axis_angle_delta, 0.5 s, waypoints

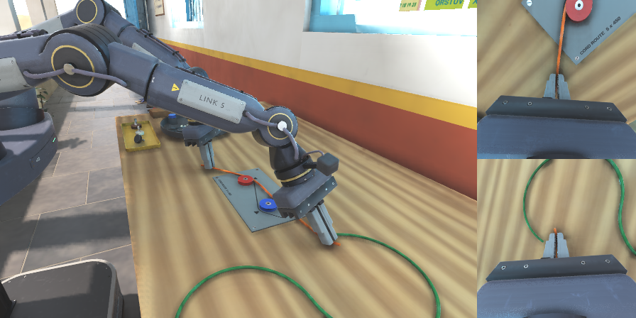R 741 -485 21, 37 -39 -84, -90 -38 -22, 4. L 596 -128 20, 14 -8 -99, -68 -73 -4, 4. Camera 462 -816 367, 27 86 -43, 95 -30 1

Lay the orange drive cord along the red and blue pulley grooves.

right position: 0.0 -0.2 0.2; rotation: -0.98 0.15 -0.12 0.2; gripper: 0.0
left position: -0.6 -0.4 -0.1; rotation: -0.03 0.11 0.99 3.0; gripper: 0.0
